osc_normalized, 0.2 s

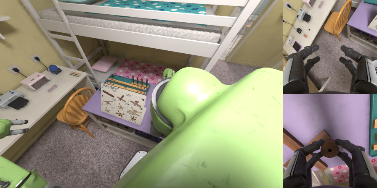R 296 -669 99, 0 1 -100, 100 10 1, 26, tips 19 -21 146, 18 21 146, -18 22 146, -18 -22 146. L 600 193 448, 57 0 -82, -54 -75 -38, 56, tips 18 36 146, 18 -36 146, -18 -36 146, -18 36 146. Base. Head -50 52. Camera 81 -60 859, 39 -47 -79, -77 -64 0

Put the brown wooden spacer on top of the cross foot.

[-0.302, -0.210, 0.022, 0.000, 0.000, 0.000, 0.82, 0.000, 0.007, -0.001, 0.000, 0.000, 0.000, 0.000, 0.000, 0.000, 0.000, 0.000, 0.000, 0.000, 0.000, 0.000, 0.000, 0.000, 0.000, 0.12, 0.000, 0.000, 0.000, 0.000, 0.000, 0.000, 0.000, 0.000, 0.000, 0.000, 0.000, 0.000, 0.000, 0.000, 0.000, 0.000, 0.000]
